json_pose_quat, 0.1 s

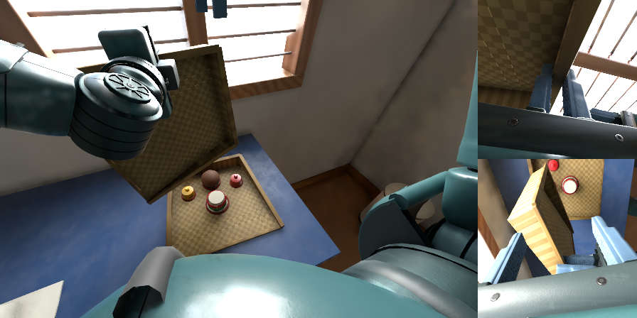R 477 -124 509, -1 1 -100, -100 -8 1, 79. L 482 -17 440, 98 -19 -4, 4 2 100, 14. Base. Camera 105 -30 537, 65 -26 -71, -37 -93 0
{"right": {"position": [0.477, -0.124, 0.509], "rotation": [0.002, -0.736, 0.677, 0.007], "gripper": 0.079}, "left": {"position": [0.482, -0.017, 0.440], "rotation": [0.540, 0.549, 0.465, 0.436], "gripper": 0.014}, "base": [0.000, 0.000, 0.000]}

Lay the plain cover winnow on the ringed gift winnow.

{"right": {"position": [0.474, -0.109, 0.492], "rotation": [0.002, -0.733, 0.680, 0.007]}, "left": {"position": [0.463, -0.046, 0.437], "rotation": [0.569, 0.581, 0.426, 0.397], "gripper": 0.000}}
